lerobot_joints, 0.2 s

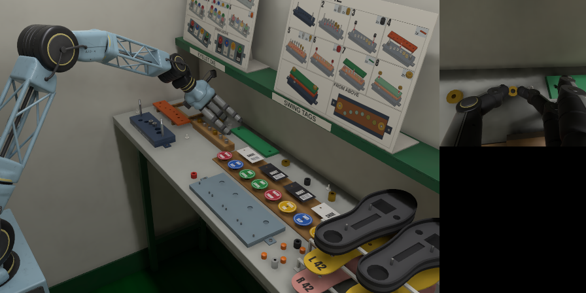R joints -27 37 -12 82 -28 29 139, 947 223 30, 64 -12 -76, -16 -99 3, 15, tips 0 -20 175, 30 101 175, 0 19 177, -30 103 173. Torso joints 257. Base. Camera 68 -1015 783, 50 70 -51, 81 -58 -1
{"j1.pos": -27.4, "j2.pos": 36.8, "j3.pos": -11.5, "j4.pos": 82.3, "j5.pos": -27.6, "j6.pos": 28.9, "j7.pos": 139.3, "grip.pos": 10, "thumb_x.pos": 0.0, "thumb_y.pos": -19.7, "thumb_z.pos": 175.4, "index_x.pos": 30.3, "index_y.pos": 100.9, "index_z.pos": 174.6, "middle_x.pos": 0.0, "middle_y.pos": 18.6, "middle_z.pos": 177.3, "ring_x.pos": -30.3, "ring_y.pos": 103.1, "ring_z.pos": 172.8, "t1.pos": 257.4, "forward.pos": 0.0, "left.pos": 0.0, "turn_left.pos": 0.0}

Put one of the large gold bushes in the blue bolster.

{"j1.pos": -27.3, "j2.pos": 36.6, "j3.pos": -11.4, "j4.pos": 82.2, "j5.pos": -27.4, "j6.pos": 29.0, "j7.pos": 139.1, "grip.pos": 0, "thumb_x.pos": 0.0, "thumb_y.pos": -15.5, "thumb_z.pos": 173.8, "index_x.pos": 30.3, "index_y.pos": 107.4, "index_z.pos": 169.7, "middle_x.pos": 0.0, "middle_y.pos": 10.7, "middle_z.pos": 174.5, "ring_x.pos": -30.3, "ring_y.pos": 99.2, "ring_z.pos": 175.1, "t1.pos": 257.4, "forward.pos": 0.0, "left.pos": 0.0, "turn_left.pos": 0.0}
